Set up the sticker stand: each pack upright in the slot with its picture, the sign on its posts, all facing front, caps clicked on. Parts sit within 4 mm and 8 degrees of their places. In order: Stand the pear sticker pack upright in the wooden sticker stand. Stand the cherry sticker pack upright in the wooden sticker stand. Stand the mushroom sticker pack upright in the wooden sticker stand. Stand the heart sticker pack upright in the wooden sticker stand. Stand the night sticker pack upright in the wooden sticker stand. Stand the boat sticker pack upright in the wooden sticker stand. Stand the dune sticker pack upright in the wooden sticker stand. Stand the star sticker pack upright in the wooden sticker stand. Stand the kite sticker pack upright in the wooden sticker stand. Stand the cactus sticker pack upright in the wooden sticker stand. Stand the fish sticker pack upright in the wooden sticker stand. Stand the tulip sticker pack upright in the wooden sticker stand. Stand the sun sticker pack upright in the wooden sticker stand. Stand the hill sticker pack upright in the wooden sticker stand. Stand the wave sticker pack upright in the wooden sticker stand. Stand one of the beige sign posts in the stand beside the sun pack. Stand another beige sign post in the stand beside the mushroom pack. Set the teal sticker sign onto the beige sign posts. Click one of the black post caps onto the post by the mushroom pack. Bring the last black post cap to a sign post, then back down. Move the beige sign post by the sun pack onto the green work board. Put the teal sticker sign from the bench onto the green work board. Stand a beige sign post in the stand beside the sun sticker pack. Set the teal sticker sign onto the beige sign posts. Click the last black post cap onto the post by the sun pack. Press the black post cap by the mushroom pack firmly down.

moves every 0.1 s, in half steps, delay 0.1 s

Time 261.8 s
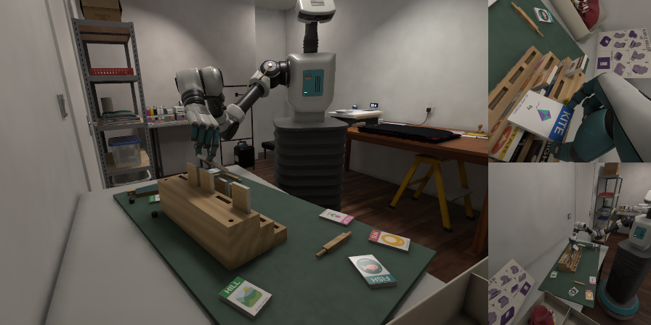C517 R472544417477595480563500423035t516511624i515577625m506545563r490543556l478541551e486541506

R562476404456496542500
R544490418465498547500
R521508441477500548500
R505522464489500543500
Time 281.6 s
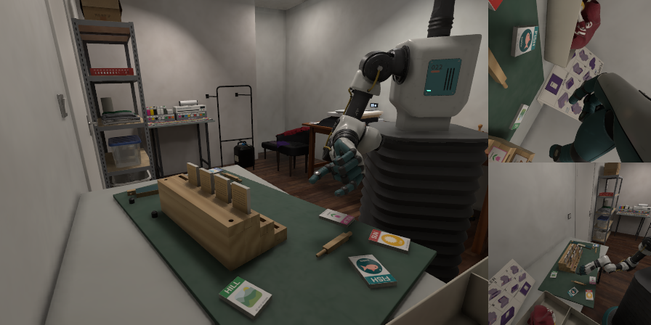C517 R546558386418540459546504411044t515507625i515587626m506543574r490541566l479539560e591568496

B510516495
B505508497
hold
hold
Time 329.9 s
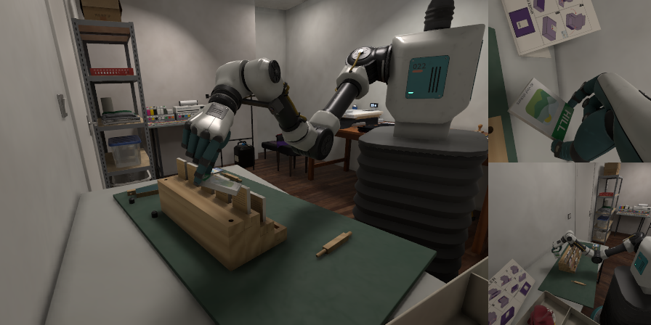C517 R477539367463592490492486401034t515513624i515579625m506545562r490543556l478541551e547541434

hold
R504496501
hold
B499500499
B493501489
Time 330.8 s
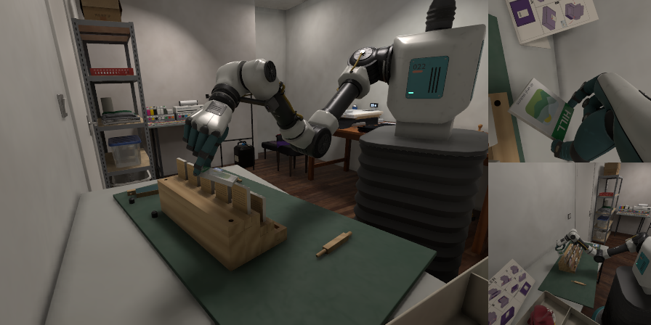C517 R475539387462592494484486402034t515513624i515579625m506545562r490543556l478541551e554541453

B467504452
B480502470
R491504485500500498500
hold
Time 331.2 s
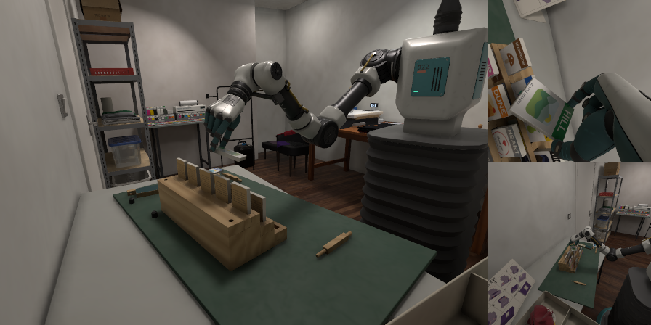C517 R481538416461592497473485405034t515513624i515579625m506545562r490543556l478541551e561541466

R490506491
hold
hold
hold
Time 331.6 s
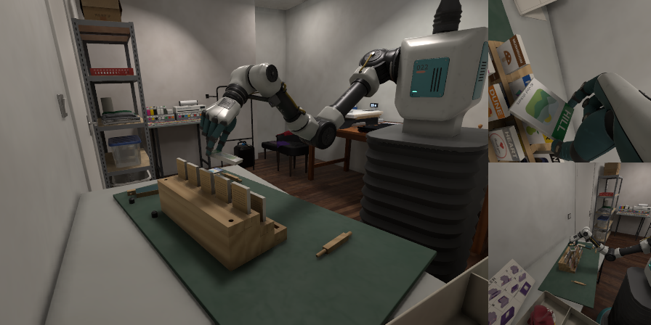C517 R477540413462592498472486405034t515513624i515579625m506545562r490543556l478541551e561541466

hold
hold
hold
hold
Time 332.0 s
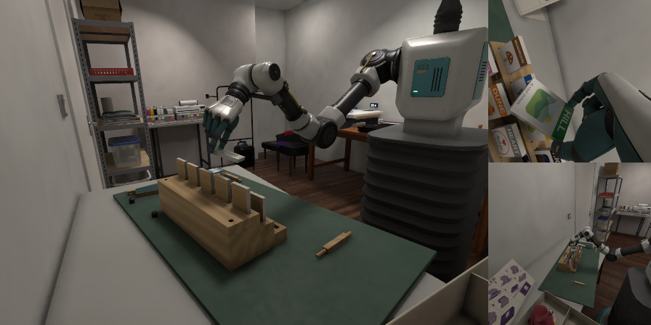C517 R478539414462592497472486405034t515513624i515579625m506545562r490543556l478541551e561541466

hold
R505498503501496504500
R507504506499488510500
R508512508499478518500
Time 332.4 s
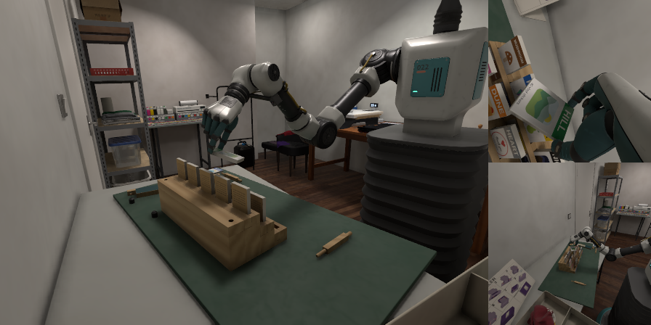C517 R478539414460592497474486404034t515513624i515579625m506545562r490543556l478541551e561542467

R511518513501466527500
R513524520501456537500
R516530525501448546500
R518534525500448549500
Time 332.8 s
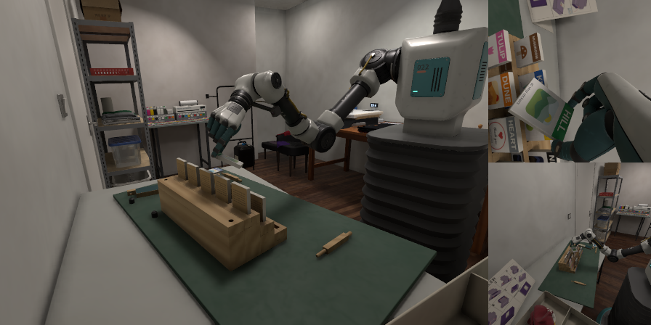C517 R480544417442580483506484402034t515513624i515579625m506545562r490543556l478541551e564549480

R518536525501446552500
R518536525501448552500
R520534526501450554500
R523536522499454553500
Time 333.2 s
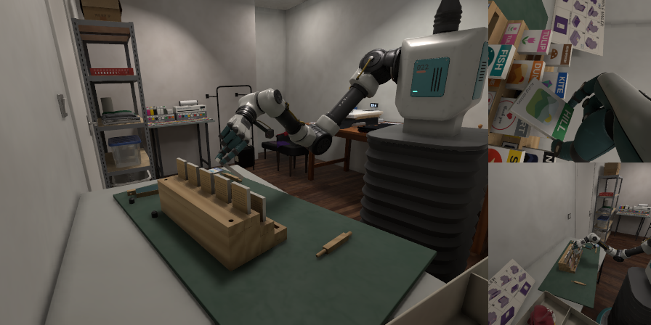C517 R482550421429560464539491408034t515513624i515579625m506545562r490543556l478541551e567553499

R526538519497456553500
R522544512497464545500
R517546506497474536500
R512546501498482524500
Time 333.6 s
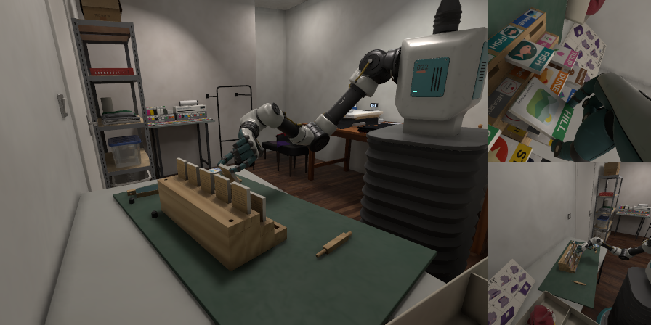C517 R486558423426533442563507423034t515513624i515579625m506545562r490543556l478541551e571554511

R508542500498490516500
R504526499
R504516499500498502500
hold
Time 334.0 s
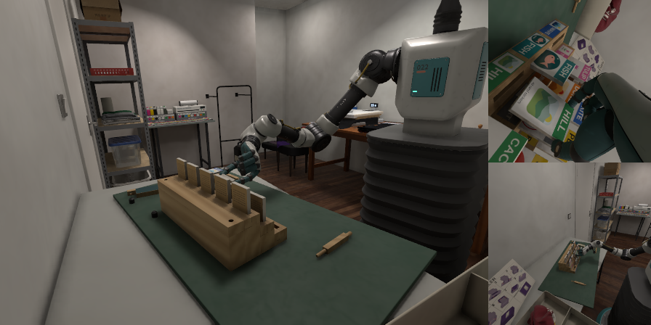C517 R487565423426527438566511426034t515513624i515579625m506545562r490543556l478541551e572555512

R502500499
hold
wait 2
R502496499497500505500
R504498499494500509500
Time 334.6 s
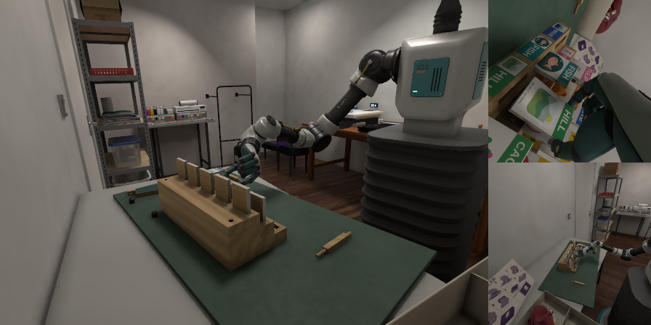C517 R487565423426527438566511426034t515513624i515579625m506545562r490543556l478541551e572555512

R504504501494500509500
R504508499
R500510498
R501508496
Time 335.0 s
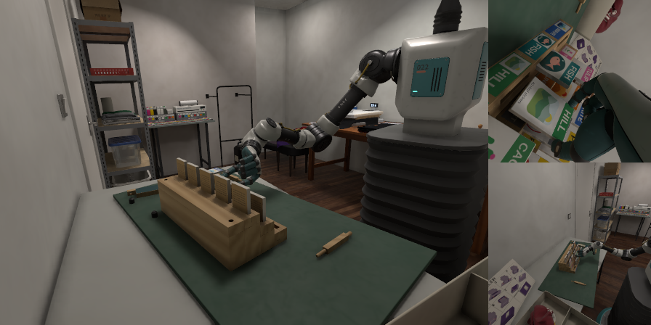C517 R487566423425522437566511426034t515513624i515579625m506545562r490543556l478541551e573556513

R499504496
R498502493
R500500492
hold
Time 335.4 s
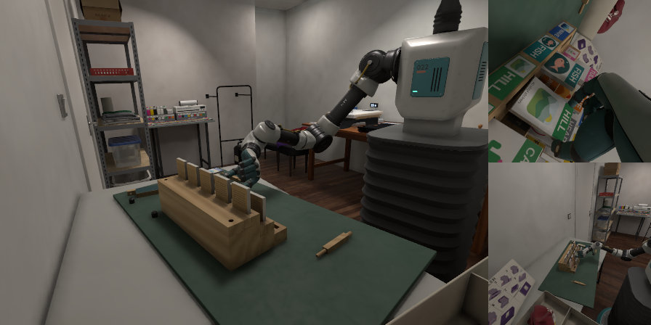C517 R486568422425522437566511426034t515513624i515579625m506545562r490543556l478541551e573556511

R505500497499500498500
R502500500495502495500
R500504506492504492500
R499504510488506491500
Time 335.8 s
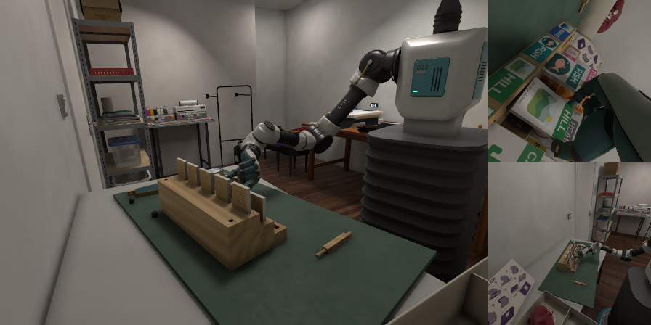C517 R486569422425522437566508425034t515513624i515579625m506545562r490543556l478541551e573556511

R511502515
R520500520496502499500
R528502520
R527508517501502502500
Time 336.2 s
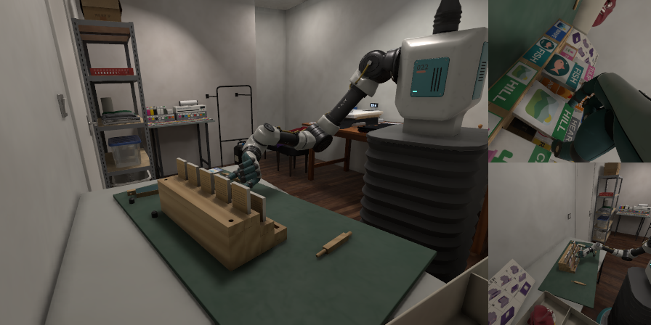C517 R488570425425522438564503423034t515513624i515579625m506545562r490543556l478541551e575556517

R520512511
R511512507
R505508503
hold
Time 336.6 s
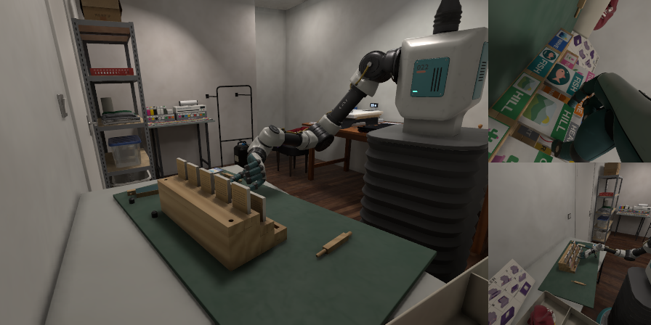C517 R491573428424522439563504423034t515513624i515579625m506545562r490543556l478541551e578556520

R502498499
hold
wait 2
R502496499500500498500t501512499i501489499
Rt500504500i500496500
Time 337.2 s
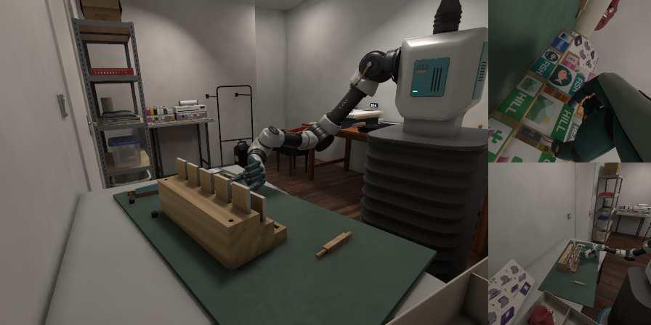C517 R491573427424522439563503423034t515513624i515579625m506545562r490543556l478541551e578556519

R507492504t500499500i500501500
R514486510t500497500i500503500
R521480522501504496500t500495500i500505500
R523478531502508492500t500494500i500506500m500499505r500498504l500500503
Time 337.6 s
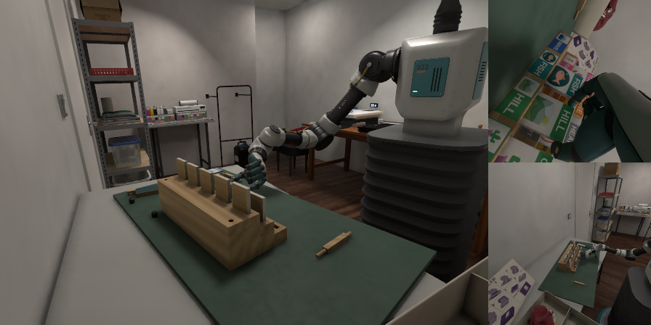C517 R492571429424523439563503422039t515510624i515582625m506545562r490543556l478541551e578555523

R514482541501514482500t500497500m500498507l500499503
R499486545499522473500i500502500m500498508r500498507l501498506
R481492551495532464500m500500506r500500504l500499504
R471496557493540457500m500501505r500500504l500500503
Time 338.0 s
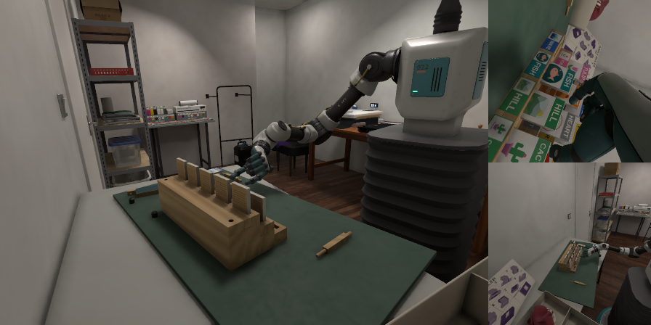C517 R492570439421536450551493414043t515507624i515587625m506543571r490541562l478540556e579551532

R464498559489544454500l500500502
R466498559487544455500r500500502
R466500561487544455500r500500502
R467502564487546455500l501500501
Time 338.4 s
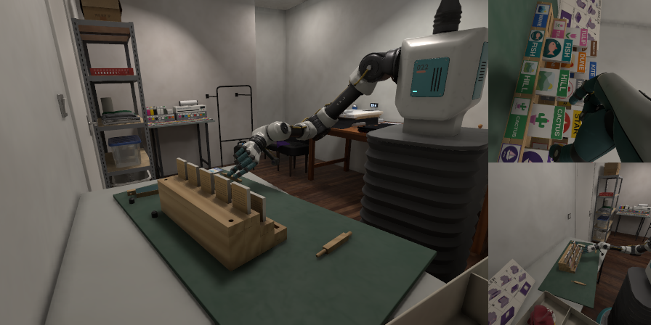C517 R484571453425559471516473405044t515507624i515587625m506544574r490541565l478540558e579547537

R464502567486548457500r500499501
R466502568486550457500
R467504570486552459500
R467502572486556459500l500499501
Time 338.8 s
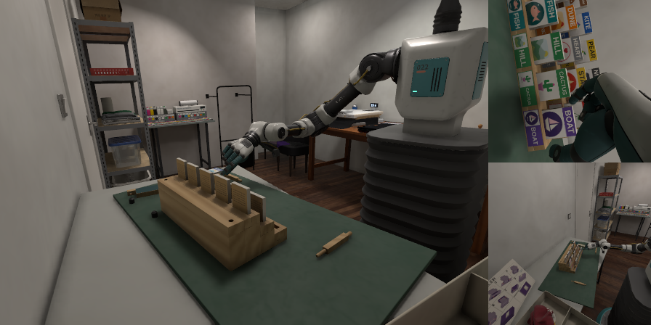C517 R479572465436575486481466408044t515507624i515587625m506544574r490540566l479540559e578544541

R469504573483558461500
R468500574483560463500
R472502575482564466500
R474500578481568468500
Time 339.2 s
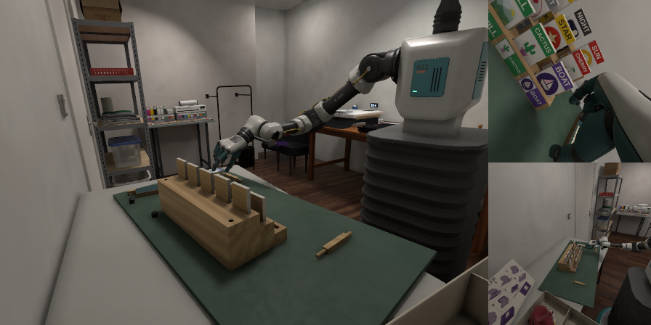C517 R472574483456590500434468432044t515507624i515587625m506544574r490540566l479539560e576540543

R478500577478570472500
R480500577480570474500
R483502580479572476500
R485502581478572480500
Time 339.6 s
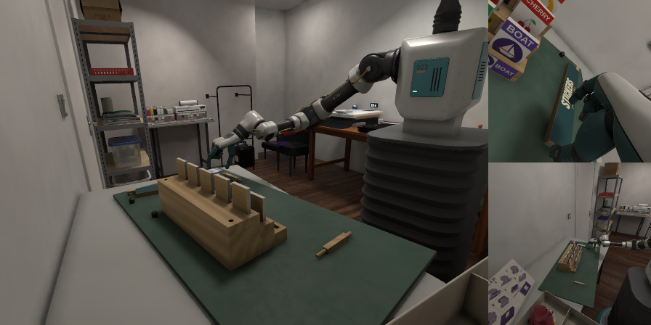C517 R469575496472596503409474467044t515507624i515587625m506544574r490540566l479539560e574537545

R487502583477574484500
R488502586477574486500
R490502586478574488500
R493502585478574488500
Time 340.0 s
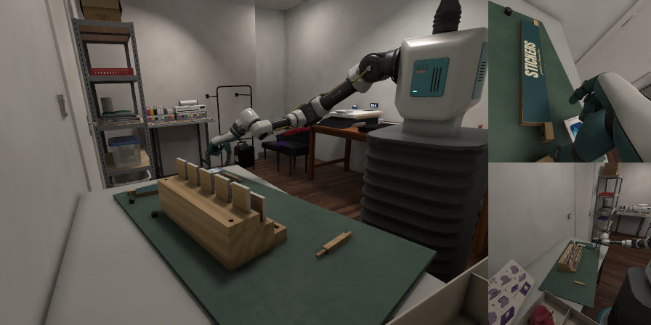C517 R467576513482598499403483518044t515507624i515587625m506544574r490540566l479539560e572533546

R495502585478574490500
R496500581479572493500
R498504572483564496500
R502510558485554496500
